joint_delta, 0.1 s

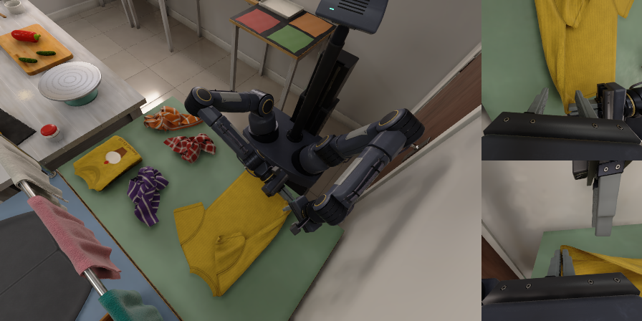R joints 8 60 54 117 -32 -3 -40, 343 200 891, 0 94 -35, 100 0 0, 3. L joints 2 11 -2 100 -2 69 -19, 417 234 934, 0 -30 -95, -26 -92 29, 53. Torso joints 397. Base. Camera 770 219 1747, -43 -29 -86, -65 75 7

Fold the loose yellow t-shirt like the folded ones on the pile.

R500501501500499501500499 L506488497562500452492497 B500500500
